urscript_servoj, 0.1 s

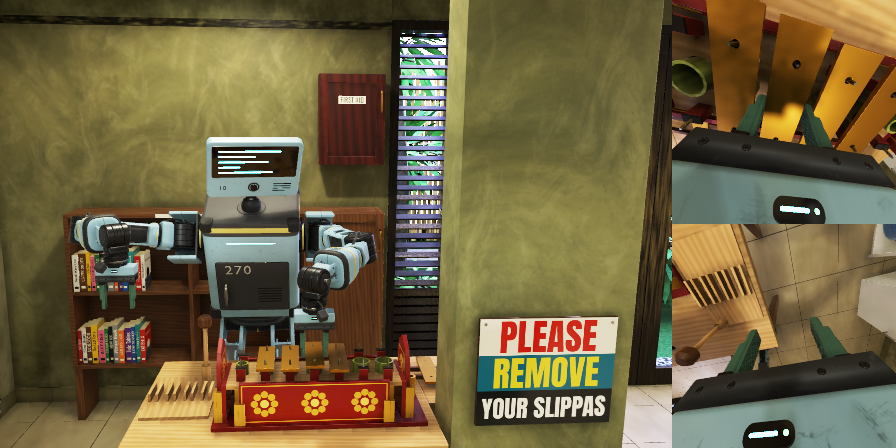R joints 138 64 -102 104 -79 95 -140, 480 -368 1013, 0 0 -100, 0 -100 0, 70. L joints 121 24 -101 61 98 -83 37, 645 206 916, 1 0 -100, 1 -100 0, 49. Torso joints 404. Base. Camera 2189 156 1538, -98 7 -17, 7 100 1
servoj([2.4122, 1.1228, -1.7843, 1.8215, -1.3873, 1.6512, -2.4478]) # right
rq_move(93) # right
servoj([2.1196, 0.4257, -1.7682, 1.0725, 1.7070, -1.4550, 0.6410]) # left
rq_move(142) # left
set_torso([0.404])
set_base([0.000, 0.000, 0.0000])

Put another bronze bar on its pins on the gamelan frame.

servoj([2.4124, 1.1240, -1.7843, 1.8234, -1.3875, 1.6512, -2.4473]) # right
servoj([2.1137, 0.4268, -1.7673, 1.0740, 1.7026, -1.4501, 0.6414]) # left
rq_move(170) # left
